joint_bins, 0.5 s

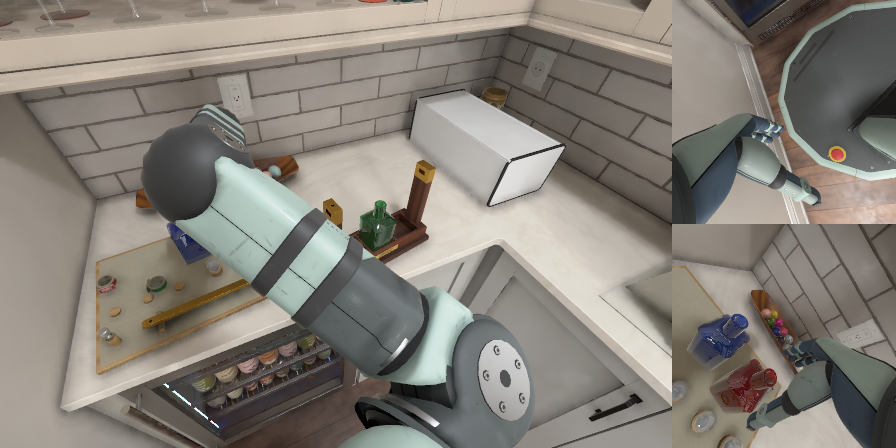R joints 123 -14 -45 78 -34 -11 36, 648 -316 1111, 0 -1 -100, 95 -31 0, 81, tips 13 -11 103, 18 89 104, 3 89 105, -11 90 102. L joints 15 -2 -2 34 2 18 3, 27 189 481, -61 0 -79, -79 0 61, 81, tips 13 10 103, 18 -89 104, 3 -89 105, -11 -90 102. Torso joints 828. Base. Head -52 45. Camera 103 -64 1563, 43 -55 -71, -79 -61 0

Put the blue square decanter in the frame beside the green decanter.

100 130 149 52 150 85 160 255 128 128 128 128 128 128 128 128 128 128 128 128 128 128 128 128 128 128 128 255 128 128 128 128 128 128 128 128 128 128 128 128 128 128 128 128 128 128
